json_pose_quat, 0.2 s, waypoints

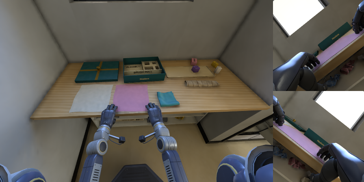R 449 -99 830, 63 9 -77, 76 10 64, 57, tips 15 12 124, 21 83 126, 4 83 125, -12 82 121, -28 84 109. L 451 116 827, 64 -9 -77, -76 11 -64, 64, tips 15 -8 125, 21 -87 125, 4 -88 125, -13 -85 122, -27 -84 111. Base. Camera 110 -4 1415, 67 -4 -74, -5 -100 0
{"right": {"position": [0.449, -0.099, 0.830], "rotation": [0.222, 0.618, 0.709, 0.257], "gripper": 0.057, "thumb": [0.015, 0.012, 0.124], "index": [0.021, 0.083, 0.126], "middle": [0.004, 0.083, 0.125], "ring": [-0.012, 0.082, 0.121], "little": [-0.028, 0.084, 0.109]}, "left": {"position": [0.451, 0.116, 0.827], "rotation": [0.225, -0.615, 0.710, -0.257], "gripper": 0.064, "thumb": [0.015, -0.008, 0.125], "index": [0.021, -0.087, 0.125], "middle": [0.004, -0.088, 0.125], "ring": [-0.013, -0.085, 0.122], "little": [-0.027, -0.084, 0.111]}, "base": [0.000, 0.000, 0.000]}

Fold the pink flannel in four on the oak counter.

{"right": {"position": [0.447, -0.099, 0.831], "gripper": 0.049, "thumb": [0.015, 0.015, 0.124], "index": [0.021, 0.079, 0.126], "middle": [0.004, 0.078, 0.125], "ring": [-0.012, 0.078, 0.121], "little": [-0.027, 0.080, 0.109]}, "left": {"position": [0.449, 0.115, 0.829], "rotation": [0.225, -0.616, 0.710, -0.257], "gripper": 0.057, "thumb": [0.015, -0.012, 0.125], "index": [0.021, -0.082, 0.125], "middle": [0.004, -0.083, 0.125], "ring": [-0.013, -0.081, 0.122], "little": [-0.028, -0.086, 0.109]}}
